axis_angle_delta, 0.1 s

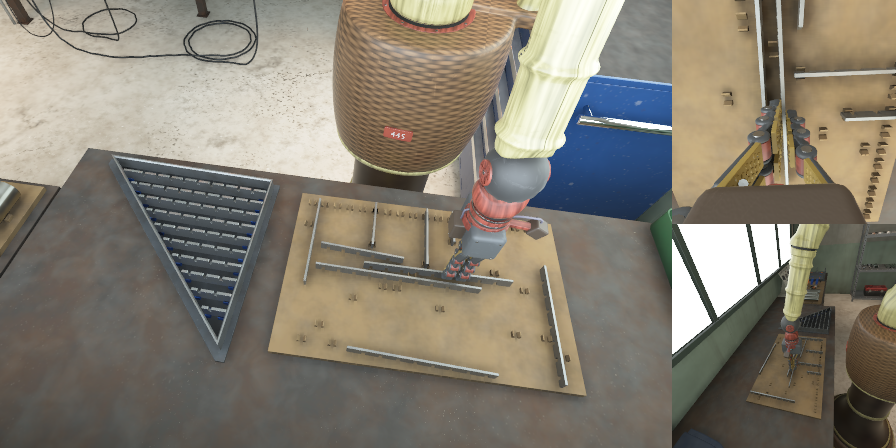R 448 167 46, 0 1 -100, -99 -13 0, 3. Camera 856 15 714, -55 -11 -83, -26 97 4

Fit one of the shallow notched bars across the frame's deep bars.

position: -0.1 0.0 0.5; gripper: 0.0
